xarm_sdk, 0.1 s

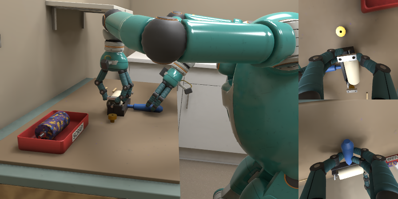R 398 93 34, 51 24 -83, -11 97 21, 18, tips 0 -19 144, 12 19 146, -12 15 145. L 512 178 72, -1 0 -100, 100 -9 -1, 36, tips 0 27 145, 12 -19 145, -12 -32 147. Base. Camera 254 934 309, 17 -94 -29, -98 -20 7
right.set_servo_cartesian([397.7, 92.9, 34.4, 165.6, 31.6, 178.9])
right.set_gripper_position(122)
right.move_thumb(0.0, -18.6, 144.4)
right.move_index(11.5, 18.8, 146.3)
right.move_middle(-11.5, 14.6, 144.7)
left.set_servo_cartesian([511.8, 177.9, 72.4, -179.5, -0.2, 84.7])
left.set_gripper_position(240)
left.move_thumb(0.0, 27.2, 145.0)
left.move_index(11.5, -19.4, 144.6)
left.move_middle(-11.5, -31.6, 146.6)
base.move(0.0, 0.0, 0.0)

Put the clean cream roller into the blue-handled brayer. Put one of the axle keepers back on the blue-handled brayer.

right.set_gripper_position(25)
right.move_thumb(0.0, -9.9, 141.3)
right.move_index(11.5, 9.5, 143.3)
right.move_middle(-11.5, 9.8, 142.8)
left.set_servo_cartesian([511.2, 177.2, 71.1, -179.5, -0.2, 84.7])
left.set_gripper_position(142)
left.move_thumb(0.0, 17.6, 141.8)
left.move_index(11.5, -19.7, 144.4)
left.move_middle(-11.5, -16.6, 143.5)
